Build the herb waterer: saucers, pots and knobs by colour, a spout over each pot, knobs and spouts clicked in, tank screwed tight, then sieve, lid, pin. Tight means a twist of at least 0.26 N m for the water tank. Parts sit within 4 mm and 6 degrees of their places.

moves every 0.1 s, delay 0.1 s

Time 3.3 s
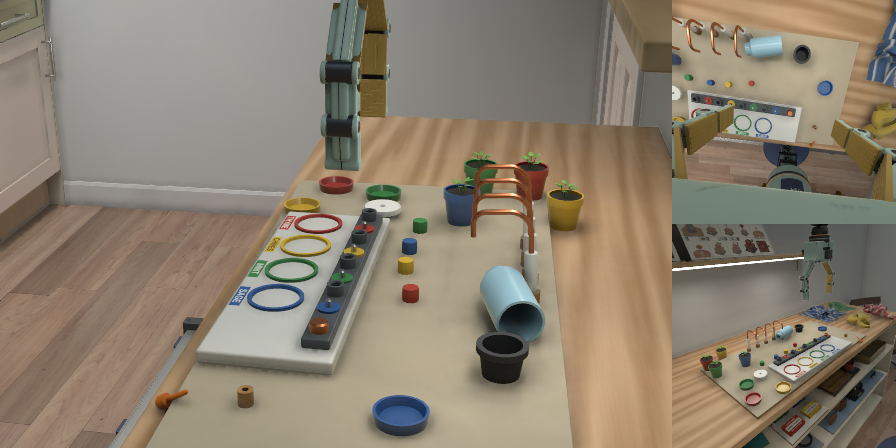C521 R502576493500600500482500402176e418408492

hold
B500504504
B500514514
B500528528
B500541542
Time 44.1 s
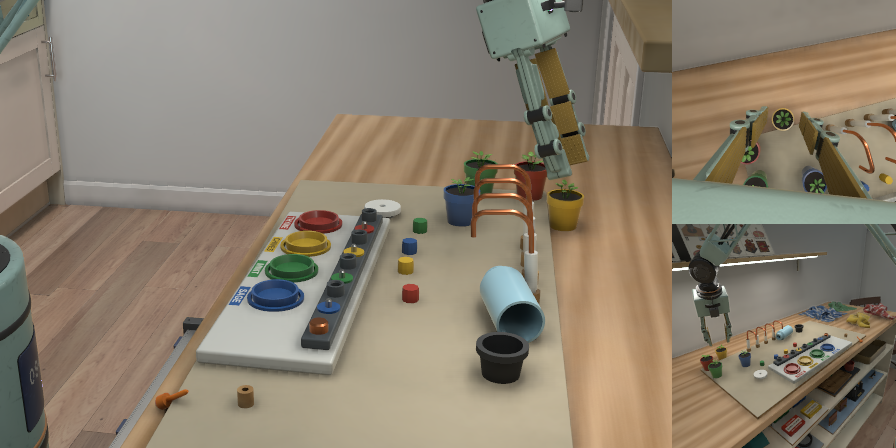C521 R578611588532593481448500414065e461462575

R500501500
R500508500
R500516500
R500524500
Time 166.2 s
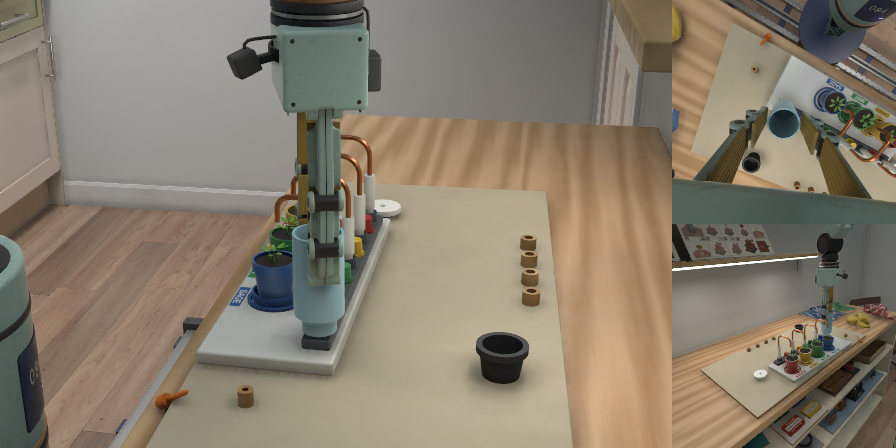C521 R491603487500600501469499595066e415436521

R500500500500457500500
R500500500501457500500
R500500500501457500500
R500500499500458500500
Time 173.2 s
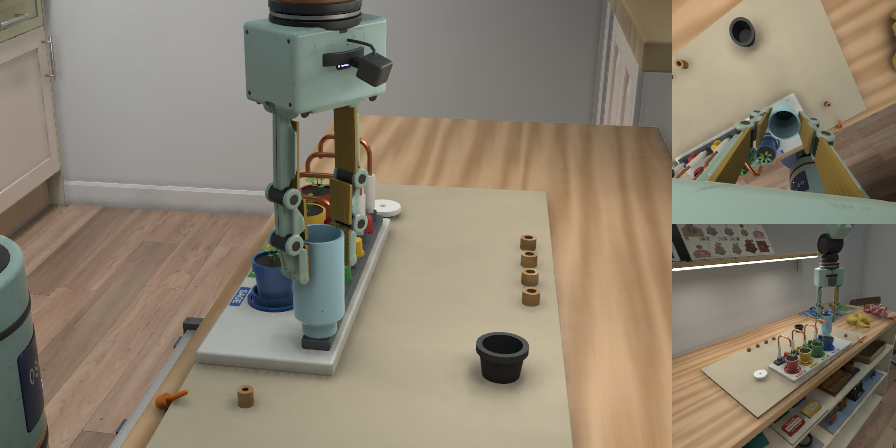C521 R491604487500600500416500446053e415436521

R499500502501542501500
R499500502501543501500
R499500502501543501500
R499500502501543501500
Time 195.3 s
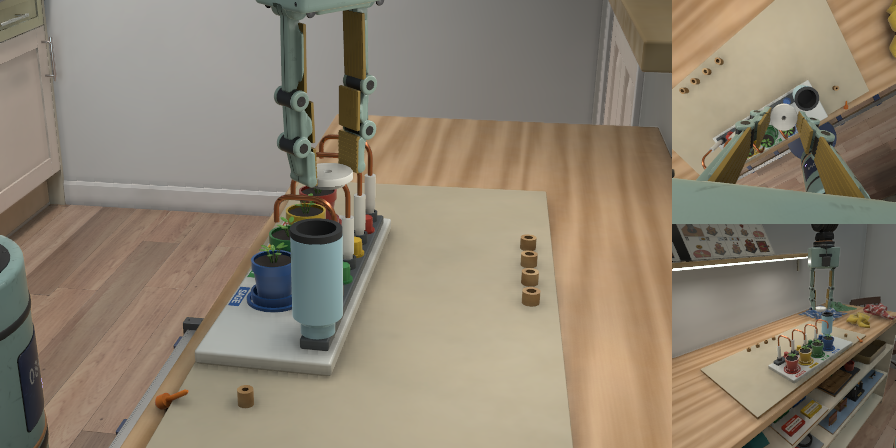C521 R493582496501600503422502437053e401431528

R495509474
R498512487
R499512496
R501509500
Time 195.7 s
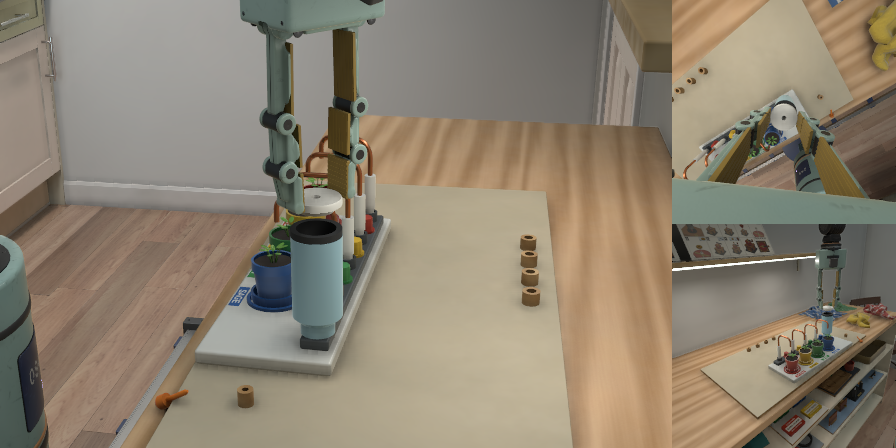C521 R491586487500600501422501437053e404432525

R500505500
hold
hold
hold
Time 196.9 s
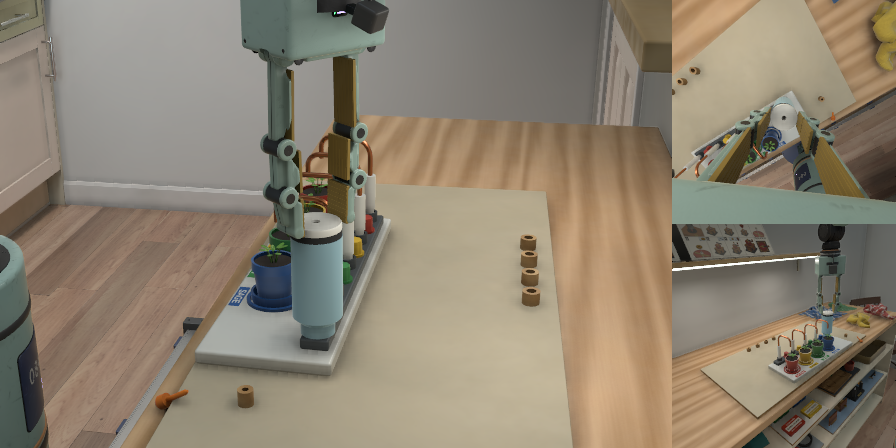C521 R491591487500600500422500437053e406433524

hold
hold
hold
R499495500
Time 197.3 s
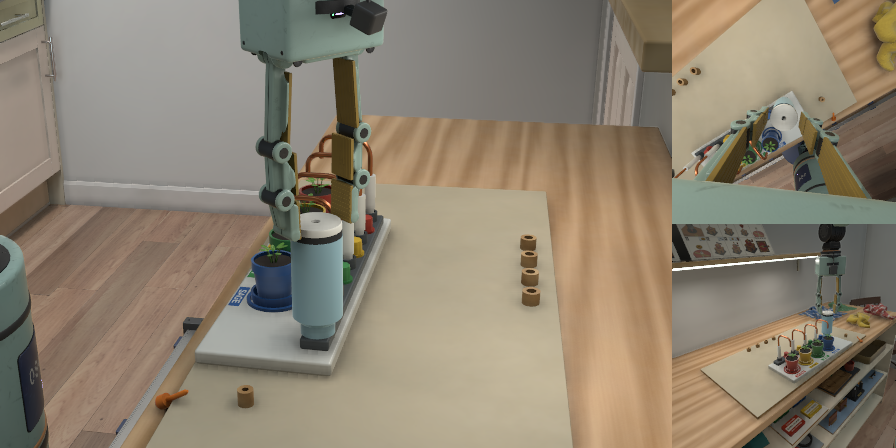C521 R491592487501600500422501437063e406433524

R498486499
R492480496500497500465
R482482491500493501500
R469491485500488501500
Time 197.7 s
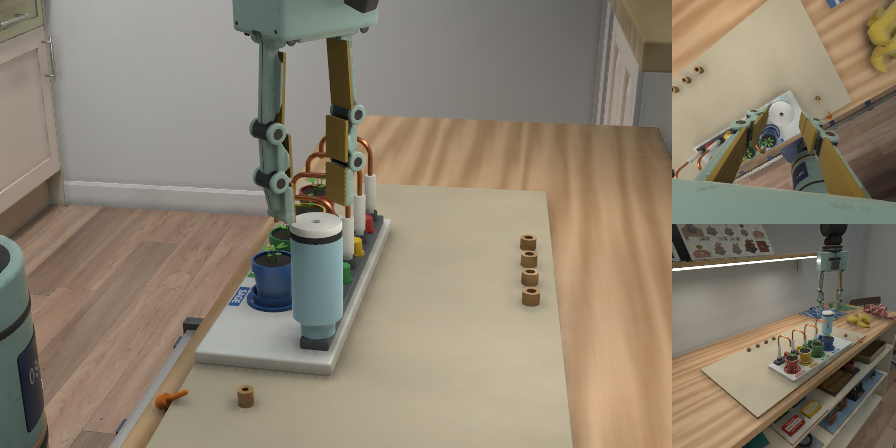C521 R489586486501600500424501435063e402431526

R458501479500484500500
R452512476500482500500
R452521476499482501500
R455528478499483502500
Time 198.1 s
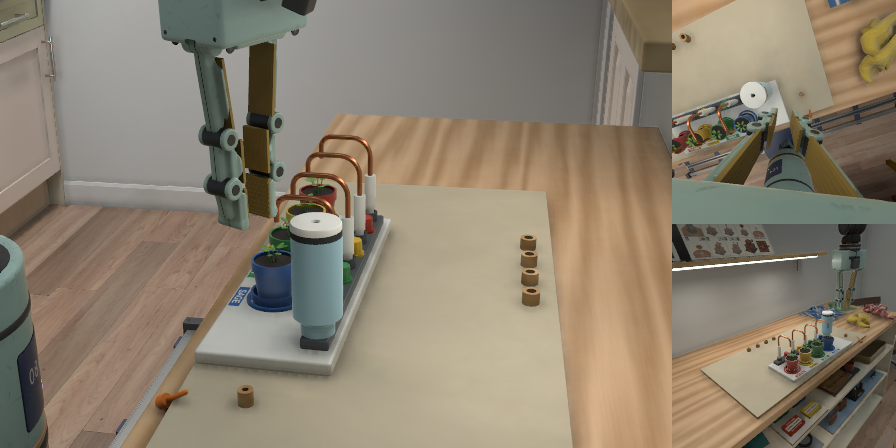C521 R469589476502600501443502418028e391429525

R458533479499484502500
R462539481498486502500
R467544484498487502500
R475546488498490502500
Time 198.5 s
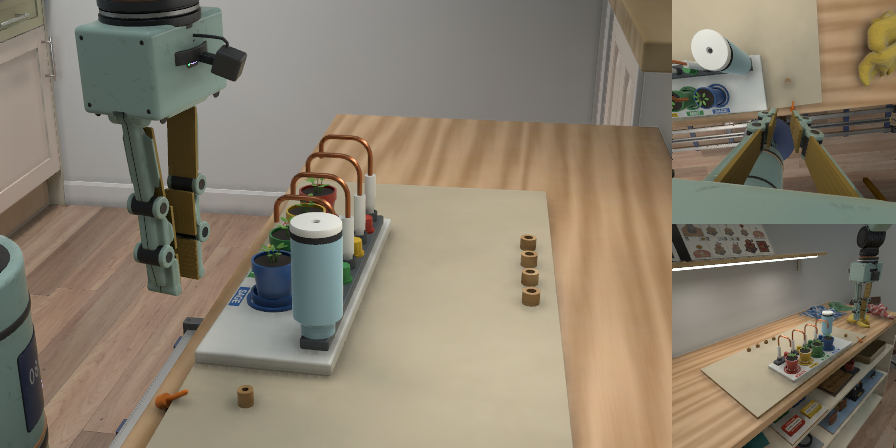C521 R453604468502600502462502408028e393431518

R484546492498494502500
R493538497
R498526500
R500513500
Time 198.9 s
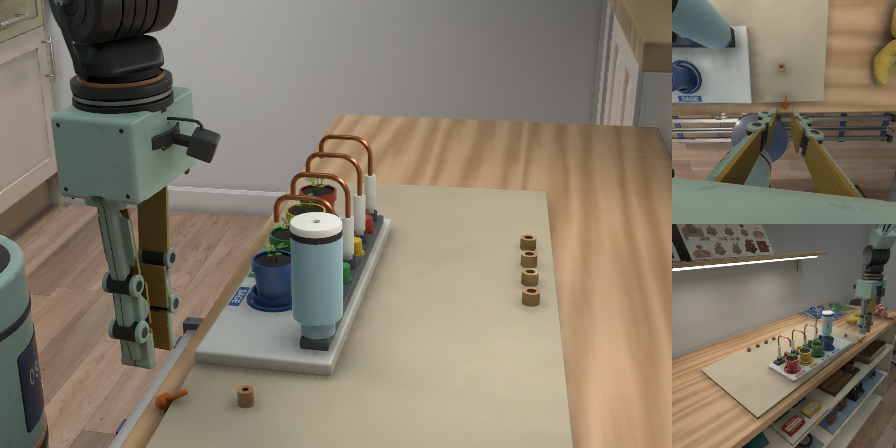C521 R449620466501600501467501406028e403435507

R500506500
R500503500
hold
hold
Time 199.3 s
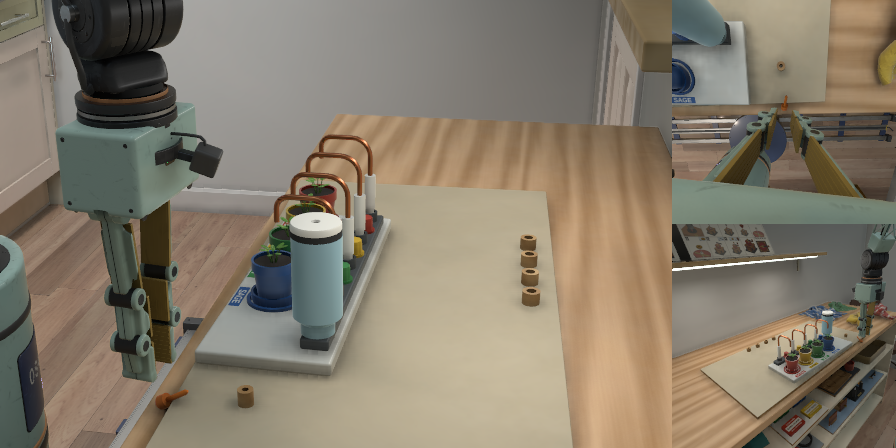C521 R449622466500600500467500406028e404435507

hold
R500506500
R500513500
R500520500
R500521500
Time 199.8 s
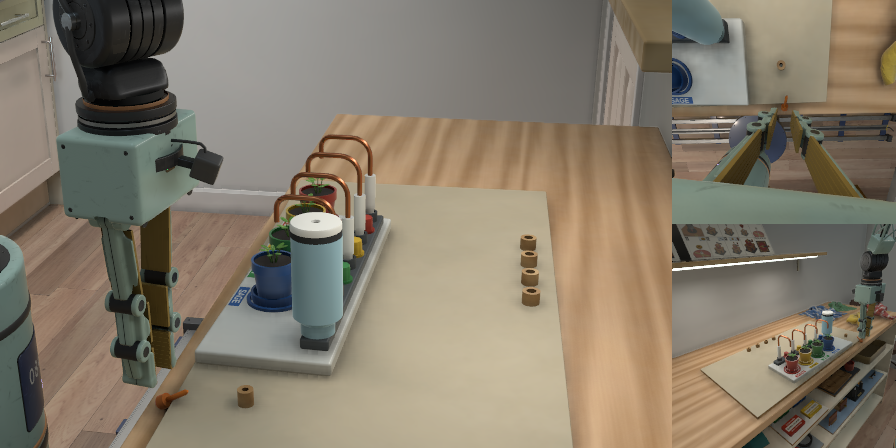C521 R449624466500600500467500406028e406436505

R500518501
R500511501500500500479
R500505500
R500502500
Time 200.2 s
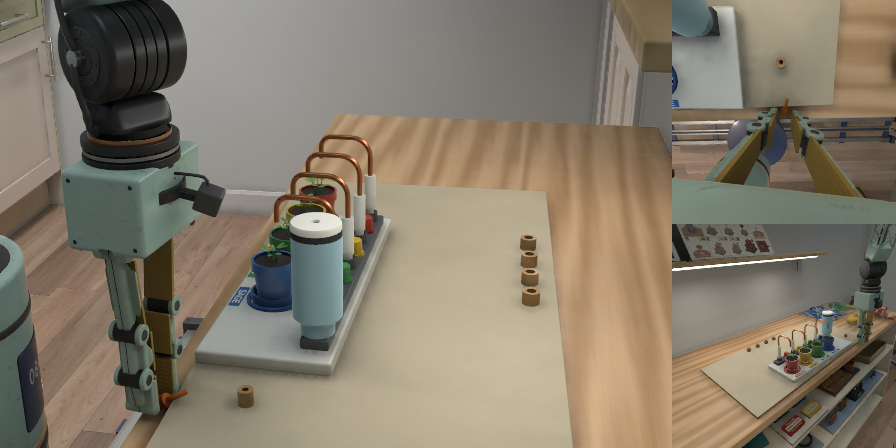C521 R449632466500600500467500406020e412440499

R500501500
R500501500
hold
hold
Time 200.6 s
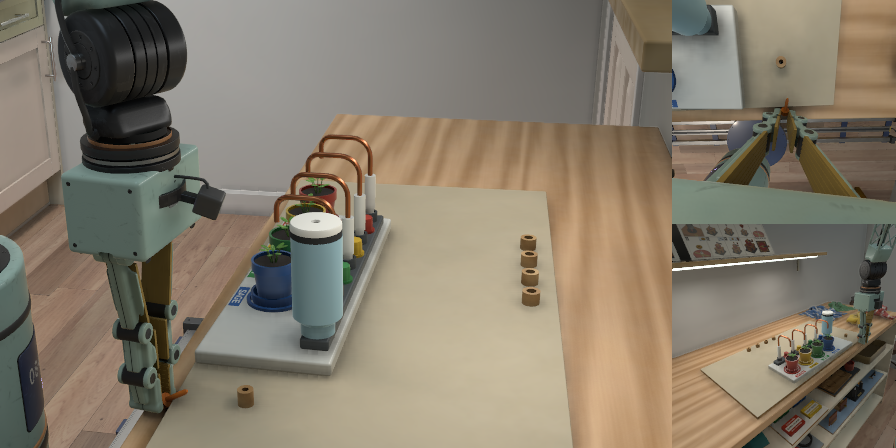C521 R449632466500600500467500406014e412440499

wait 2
R500494500
R501487500
R502486500501500503500
R505492498503500508500
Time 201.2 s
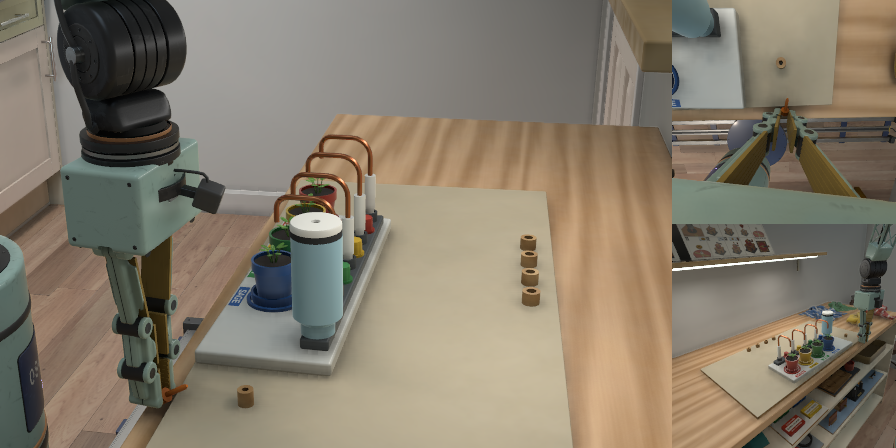C521 R449629466500600500467500406014e410438501

R508497497505500513500
R510499496506500516500
R511500496506500517500
R511501496506500518500
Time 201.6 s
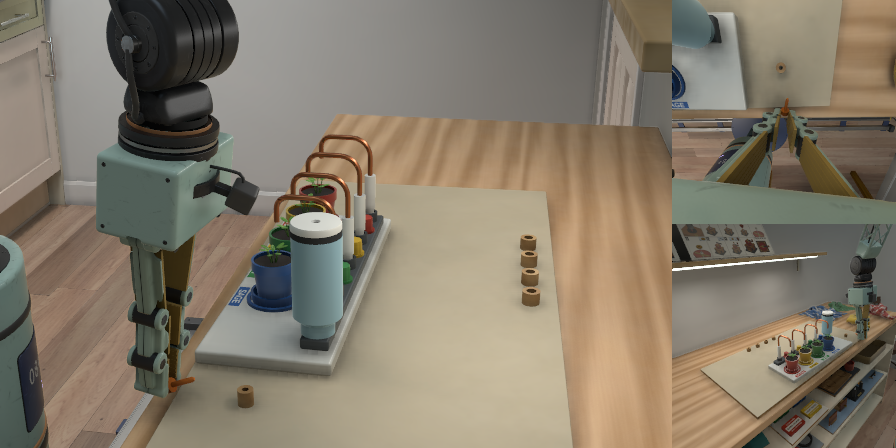C521 R452627465482598507467500406014e421444497

R511501497506500518500
R512501497506500518500
R510501497505499515500
R507502497504499512500
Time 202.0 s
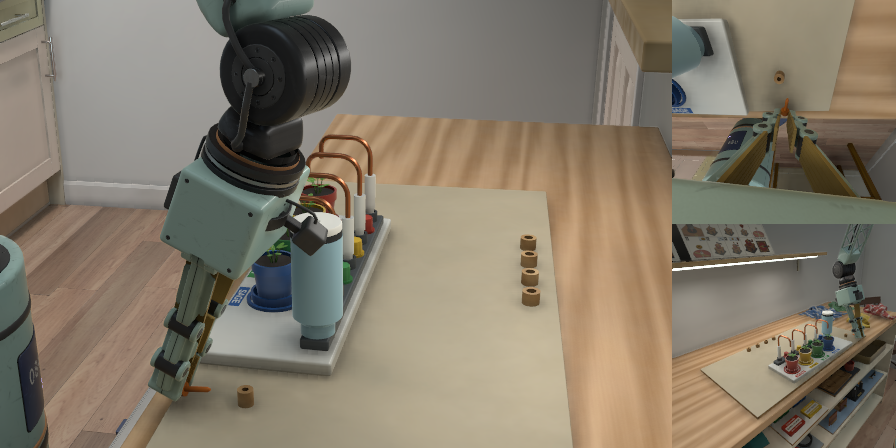C521 R457626464459590515467500406014e438454490

R504504499503500508500
R502506500501500504500
R501505500500500502500
hold
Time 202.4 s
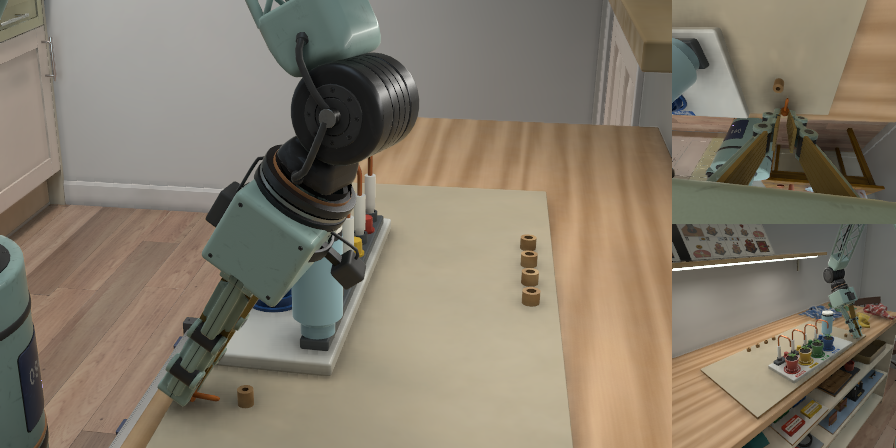C521 R459628463450585517467500406014e445459487

hold
hold
R500500500500500499514
hold
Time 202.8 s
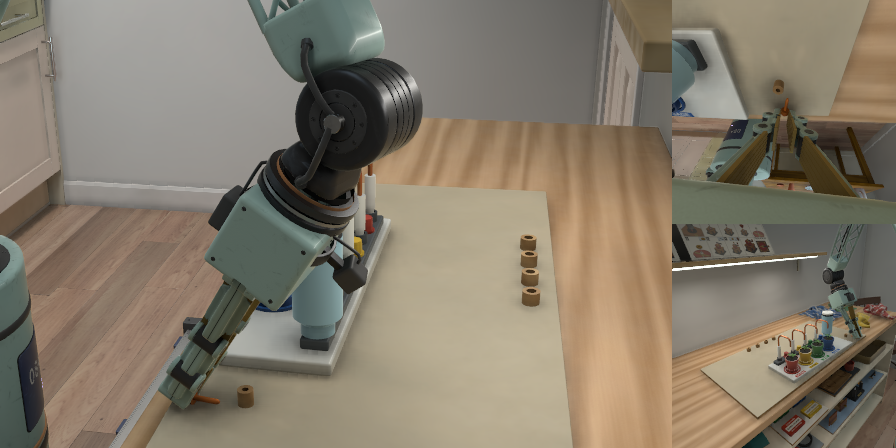C521 R459628463450585517467500405014e445459487

hold
hold
R499500500500500499500
R499500500499500496500
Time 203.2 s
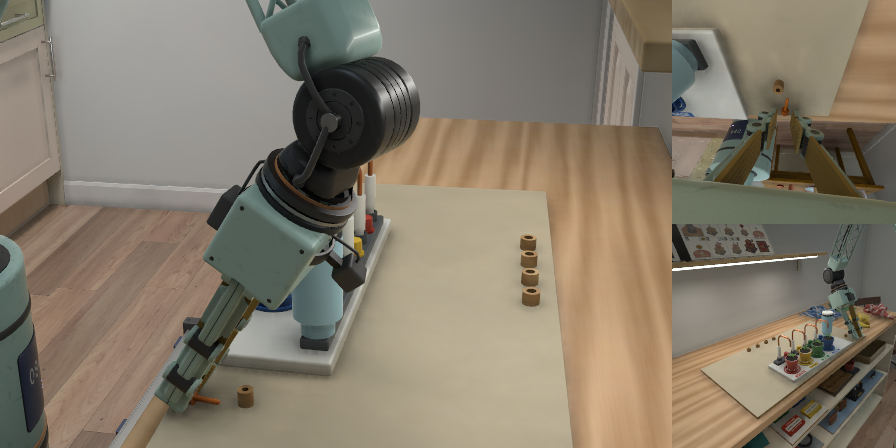C521 R459628463450585517467500405028e445459487

R498499500497500492500
R498498501495500487500
R497497502494500483500
R496497501494501481500
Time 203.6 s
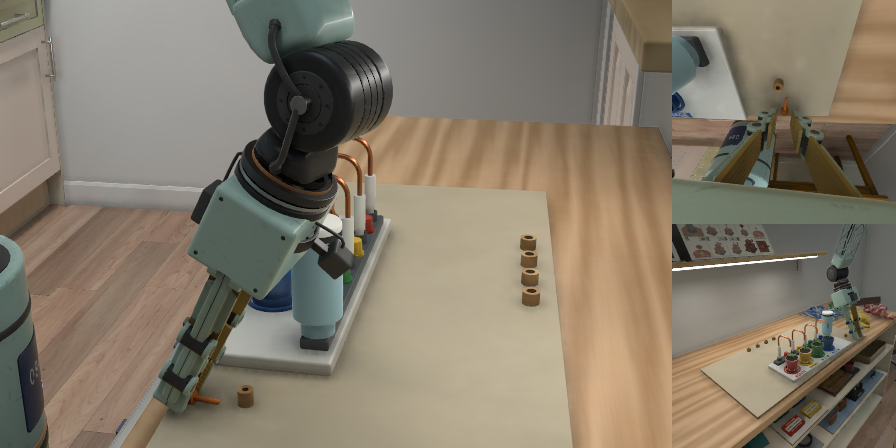C521 R458628463462592513467500405028e434451492

R496497501494501481500
R497497501494500481500
R497497502494500483500
R497497501494501485500
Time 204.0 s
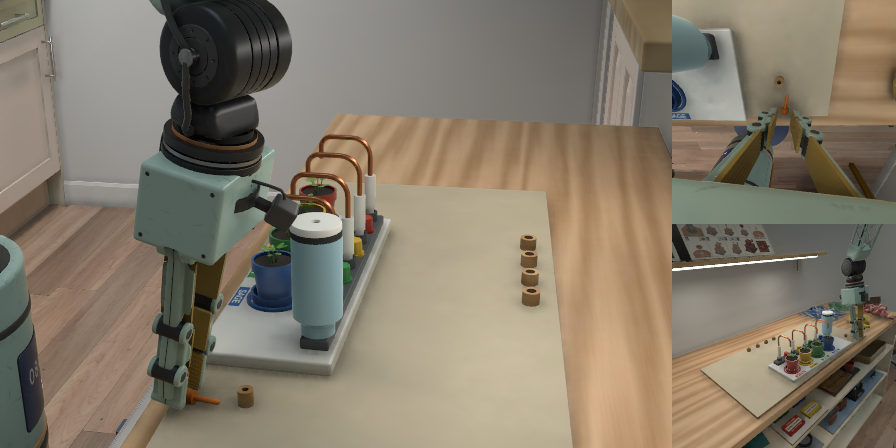C521 R456627464487599505467500406028e418441499

R498498500495500488500
R498498500497500492500
R499499499499500495500
R500500500
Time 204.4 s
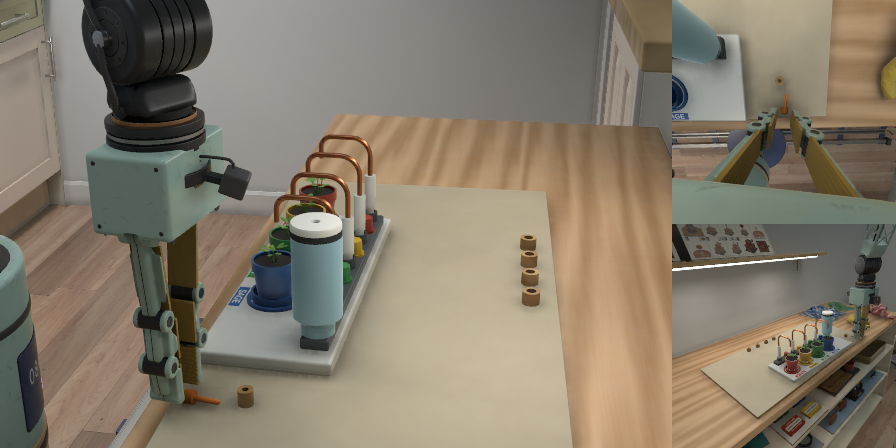C521 R455626464502600499467500406028e411438502

R499500500500500500500
R500500500
R500500500
hold
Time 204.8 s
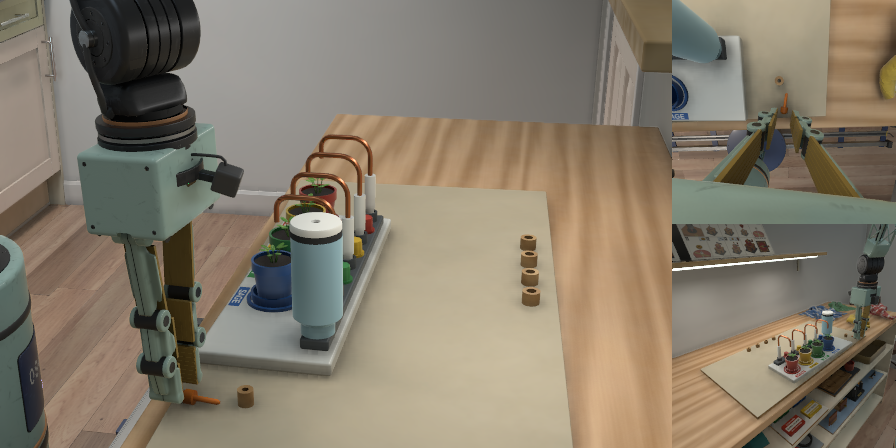C521 R455626464503600499467500406028e410438503

R500502500
R501506501
R501508501
R501506501
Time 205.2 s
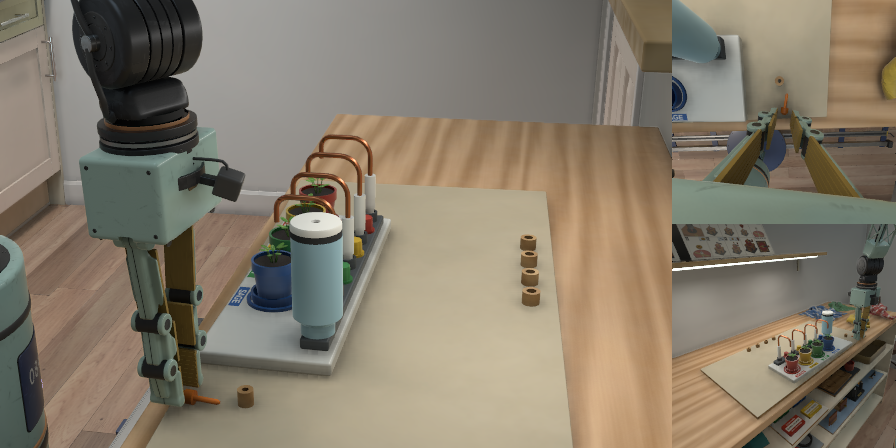C521 R456628464503600499466500406028e412439501

R500503500
hold
hold
R500500500500500500480
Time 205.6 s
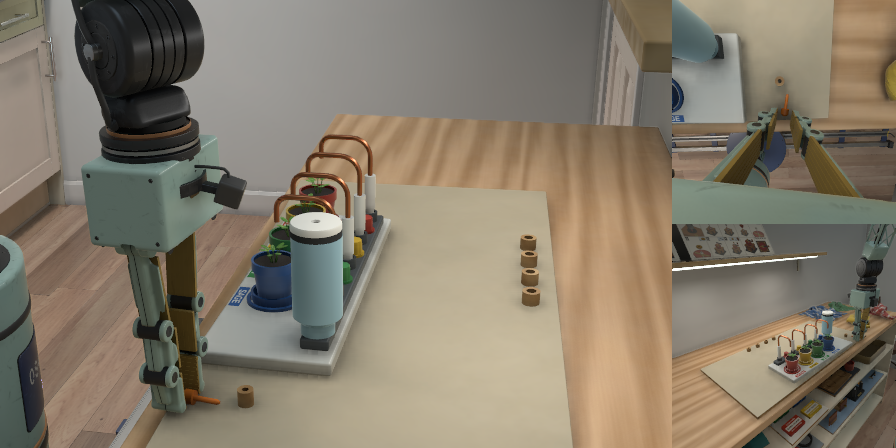C521 R456629464503600499467500406028e413439501

R500501500
hold
hold
hold
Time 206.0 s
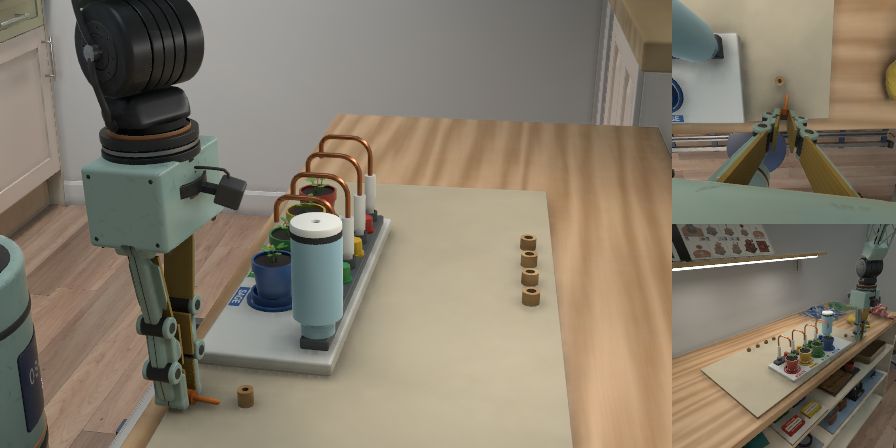C521 R456629464503600499467500406014e413439500

hold
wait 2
R500490500
R500478500500500501500
R500464501499497505500
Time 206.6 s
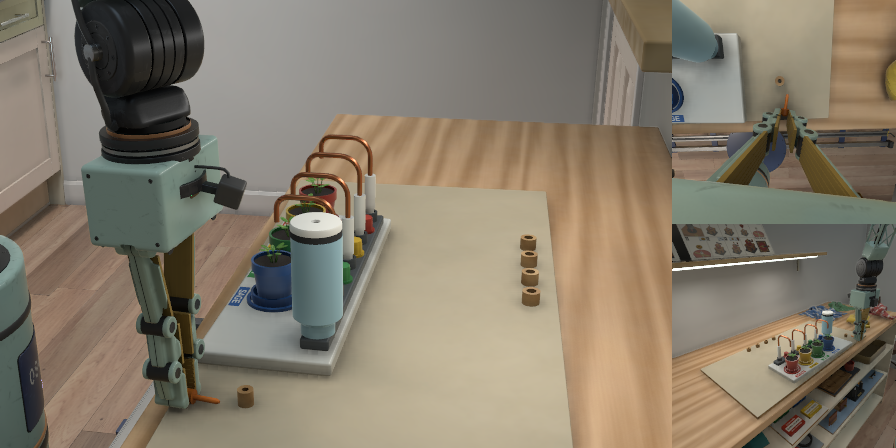C521 R456627464503600499466500406013e409438503

R500456500498494510500
R500450500497492515500
R501450500496491517500
R505458502495490518500
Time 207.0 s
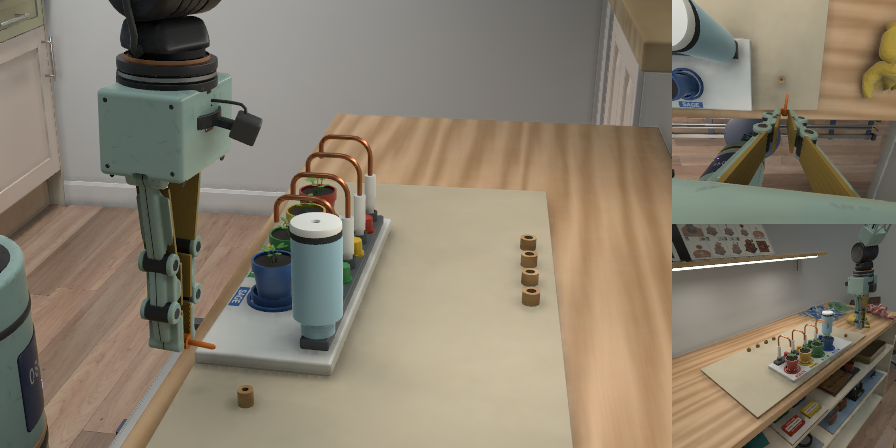C521 R455608465490599495475492403013e403433515

R507466505495490519500
R511475507495490519500
R513481508496490519500
R515486509496490519500
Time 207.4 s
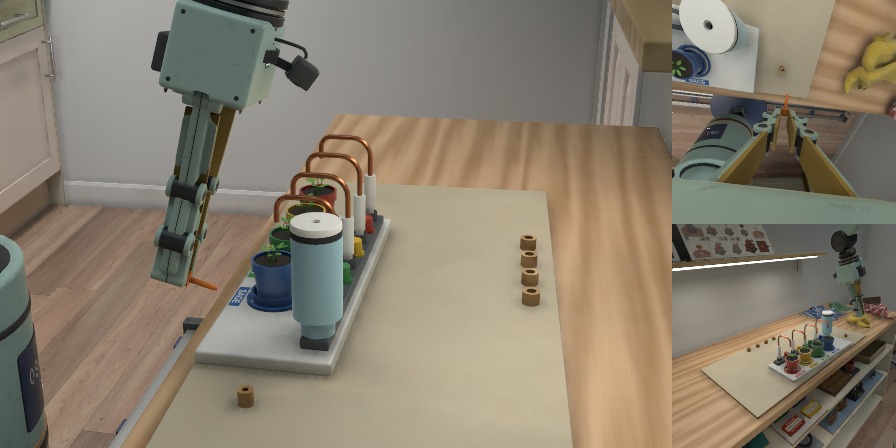C521 R458595467471595486490482402013e408434519

R516489510495490518500
R517491511495490518500
R517493512495490518500
R518494512495490518500
